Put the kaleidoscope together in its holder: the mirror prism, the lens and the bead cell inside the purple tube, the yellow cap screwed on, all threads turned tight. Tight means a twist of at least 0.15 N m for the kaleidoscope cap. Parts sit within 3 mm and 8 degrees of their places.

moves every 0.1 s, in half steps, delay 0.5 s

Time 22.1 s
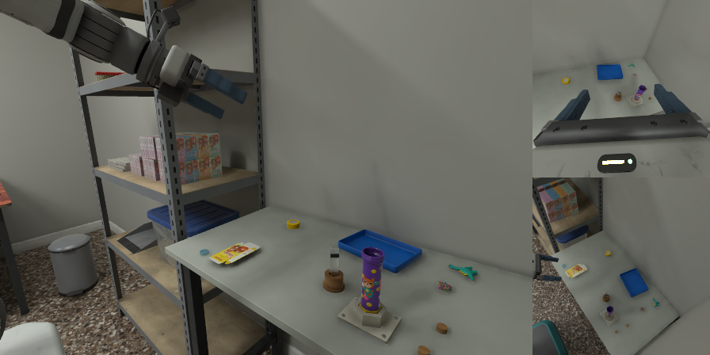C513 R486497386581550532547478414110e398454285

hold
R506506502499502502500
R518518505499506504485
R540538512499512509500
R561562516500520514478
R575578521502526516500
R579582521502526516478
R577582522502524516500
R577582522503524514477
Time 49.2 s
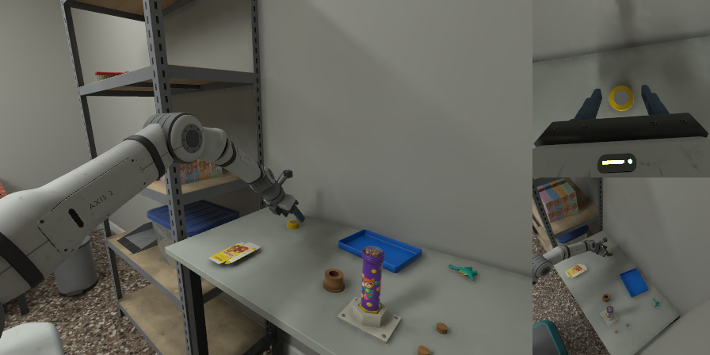C513 R523597493548574546569500427063e455511392

hold
hold
hold
hold
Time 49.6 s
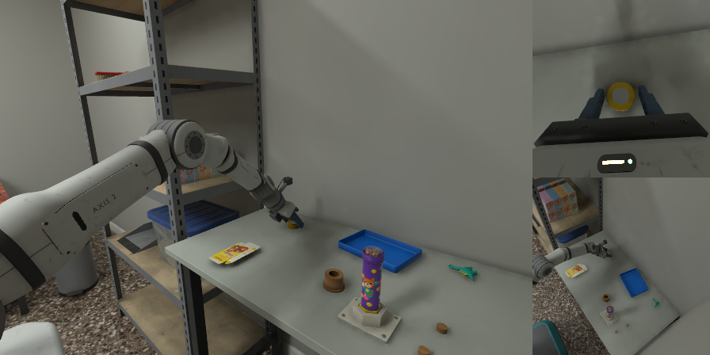C513 R523601493549574547569500428058e456514393

hold
R501490498500500500494
R503478492
R508456469499506502500
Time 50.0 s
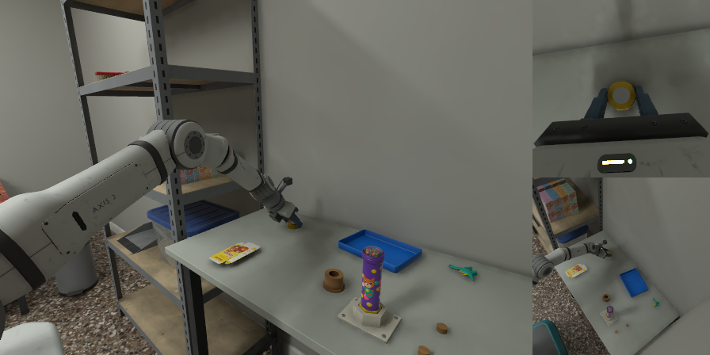C513 R523601493549574547569500428046e456514393

R515438441497510501500
R522432416496514502500
R525438404496516502500
R526446399496516502500
R525450397496516502500
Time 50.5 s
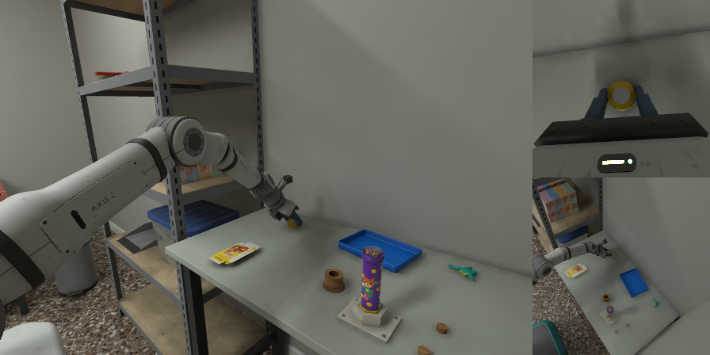C513 R523598492549574546569500427046e456512392

R526452395496518502500
R527454393497520501500
R527456393497520501500
R527458393499518502500
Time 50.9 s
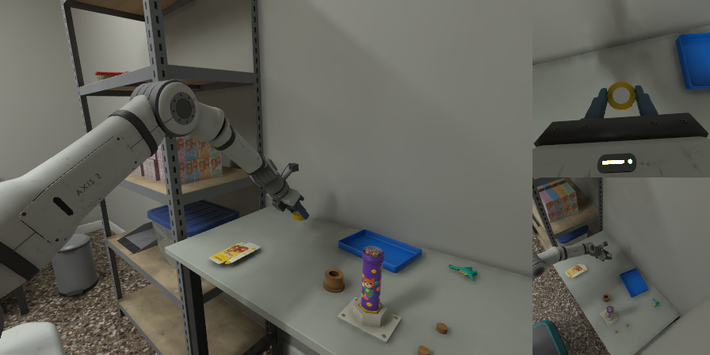C513 R528585474552575540561500421046e455497383

R528460392500520500500
R527462391500520500500
R527462391498520499500
R528464392499522497500
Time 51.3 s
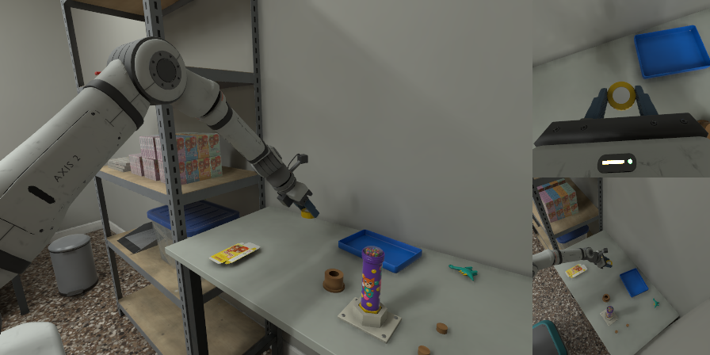C513 R533575452556577532550499414046e454482371

R528466392502522497500
R527466391502522497500
R528468389501522498500
R528472389501524498500
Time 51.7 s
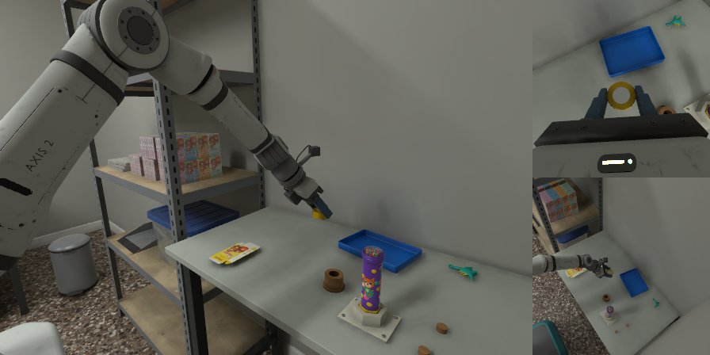C513 R538567430560577524538499408046e453472359

R529478387501524498500
R529484387501524496500
R526498395498524499500
R522514409497522501500
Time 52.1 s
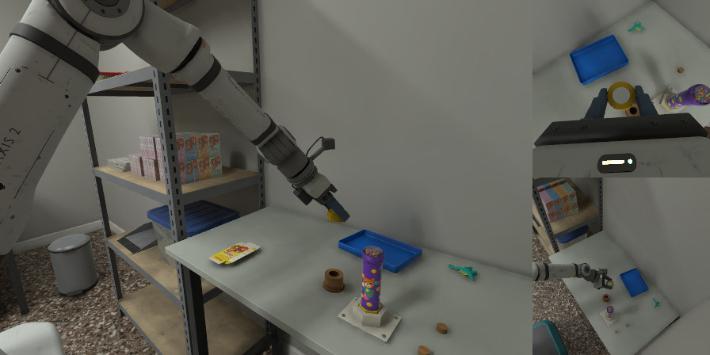C513 R544560407564575515523500403046e450465347

R513520444
R504520479
hold
R499504502
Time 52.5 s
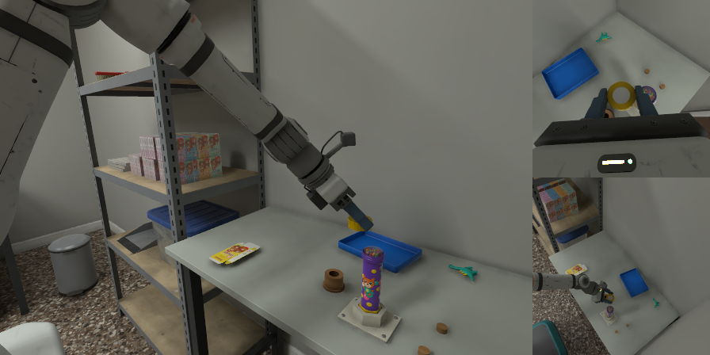C513 R550556383567574505507501400046e448460337

hold
hold
R500510500
R501520498503502499500
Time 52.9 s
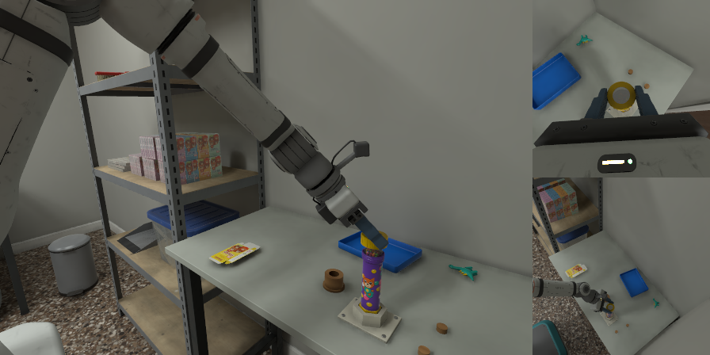C513 R552560374567574499499500400046e449460334

R501522498
R498516499500500500500
R498512499
R500510500
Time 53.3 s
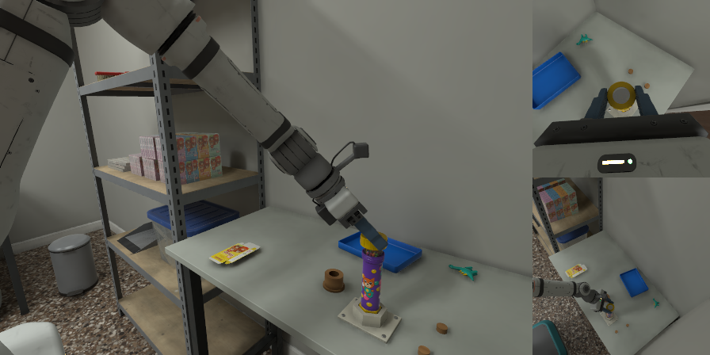C513 R552560374567574499499499400046e450460335

hold
hold
hold
hold
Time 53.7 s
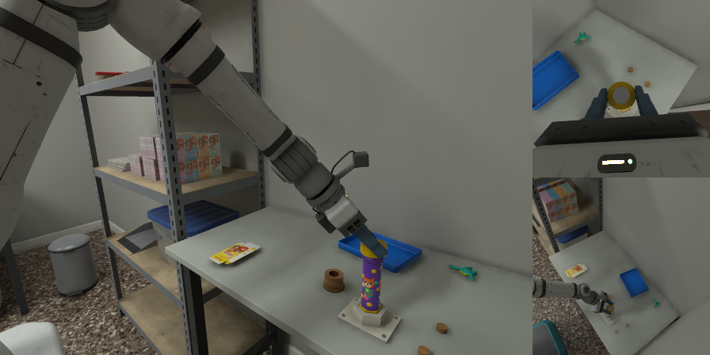C513 R552564373567574499499500400046e451461336

R500502500500500500514
hold
hold
hold
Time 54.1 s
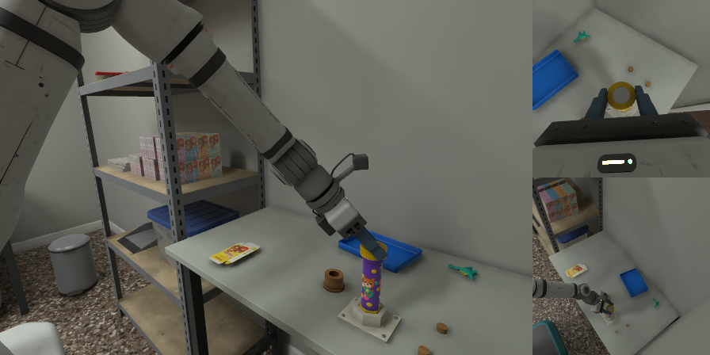C513 R552565373567574499499500400046e452462336

R500498500500500500505
R500498500495502504500
R500500500487506508507
R500502500481510518500
R497502501477514531500
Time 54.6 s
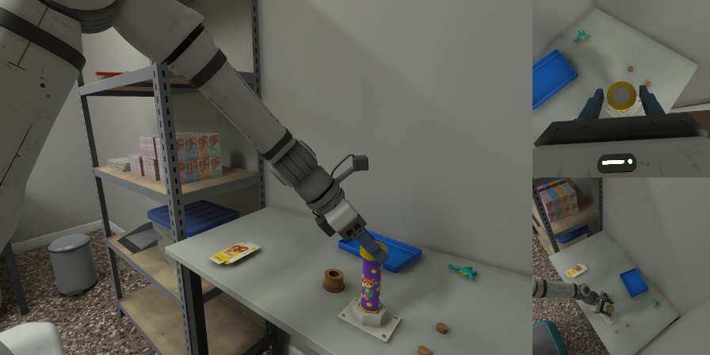C513 R552565373567574499499500400060e452462336

R496504499484512542500
R494504498493510551500
R494504498506504559500
R494502501517498564494
